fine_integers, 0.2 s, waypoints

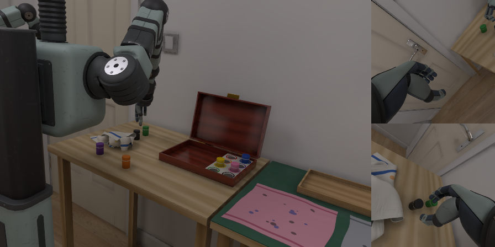R 493 18 87, 1 -1 -100, 76 65 0, 41, tips 13 12 104, 20 66 105, 5 66 105, -8 34 55. L 438 384 260, 0 0 -100, -98 20 0, 36, tips 13 -15 104, 18 -64 105, 4 -64 105, -10 -64 102. Base. Camera -525 -651 470, 87 39 -30, 43 -90 8
49267,1802,8686,13029,28479,-133,4058,1259,1235,10383,1981,6555,10490,498,6550,10492,-844,3389,5518,43846,38406,25971,-19863,24296,-48,3647,1288,-1487,10404,1760,-6401,10505,353,-6386,10508,-1038,-6447,10222,0,0,0

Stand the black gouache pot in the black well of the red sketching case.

49607,3377,7080,12782,28567,-58,4009,1268,1235,10384,1978,6566,10490,494,6506,10490,-844,3371,5538,43880,38368,25966,-19863,24303,-47,3682,1309,-1434,10431,1759,-6455,10549,351,-6380,10511,-1041,-6431,10220,-2,4,-1
